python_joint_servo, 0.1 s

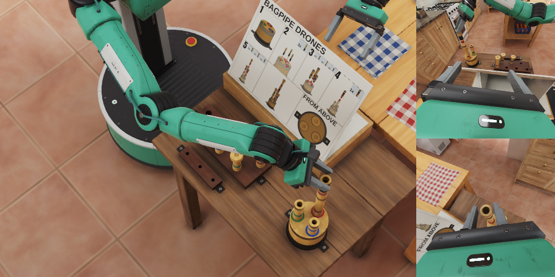R joints 79 13 -35 48 -124 73 -17, 911 -152 334, 58 42 -69, 58 -81 0, 37. L joints 62 32 -27 86 101 -80 126, 693 154 380, 18 -89 -42, -96 -8 -25, 110. Torso joints 568. Camera 1273 -771 1952, -36 27 -89, 68 74 -5
right.servo_j([1.375, 0.228, -0.613, 0.844, -2.164, 1.268, -0.292])
right.gripper.move(0.037)
left.servo_j([1.080, 0.562, -0.470, 1.502, 1.756, -1.404, 2.202])
left.gripper.move(0.110)
torso.move(0.568)

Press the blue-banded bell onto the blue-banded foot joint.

right.servo_j([1.301, 0.318, -0.585, 1.084, -2.176, 1.358, -0.192])
right.gripper.move(0.056)
left.servo_j([1.081, 0.562, -0.470, 1.502, 1.756, -1.404, 2.203])
